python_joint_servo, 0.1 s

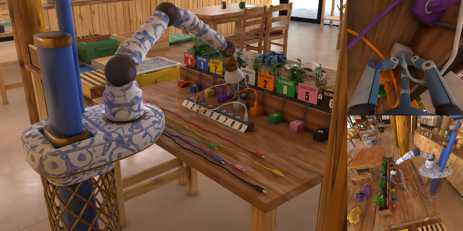R joints -25 57 -33 81 47 36 -25, 689 52 885, 32 2 -95, 95 -2 32, 6, tips 0 -14 144, 7 4 145, -10 5 145. Torso joints 576. Base. Camera -537 -1203 1505, 52 77 -38, 82 -57 -4
arm.servo_j([-0.443, 0.996, -0.582, 1.407, 0.816, 0.623, -0.435])
arm.gripper.move(0.006)
arm.move_thumb(0.000, -0.014, 0.144)
arm.move_index(0.007, 0.004, 0.145)
arm.move_middle(-0.010, 0.005, 0.145)
torso.move(0.576)
base.move(0.000, 0.000, 0.000)

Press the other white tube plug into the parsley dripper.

arm.servo_j([-0.436, 1.010, -0.571, 1.404, 0.822, 0.614, -0.441])
arm.gripper.move(0.037)
arm.move_thumb(0.000, 0.014, 0.123)
arm.move_index(-0.030, -0.017, 0.106)
arm.move_middle(0.027, -0.016, 0.108)
